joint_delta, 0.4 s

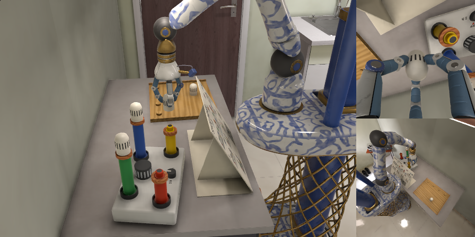R joints -17 19 -15 109 5 53 -36, 479 29 1028, 0 -1 -100, 82 58 -1, 32, tips 0 -22 146, 21 13 146, -21 13 146. Torso joints 577. Base. Camera 494 1039 1552, -4 -86 -51, -100 6 -3

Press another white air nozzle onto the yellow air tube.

R426515532466495515605485t500529483i464479473m535479474 B500500500
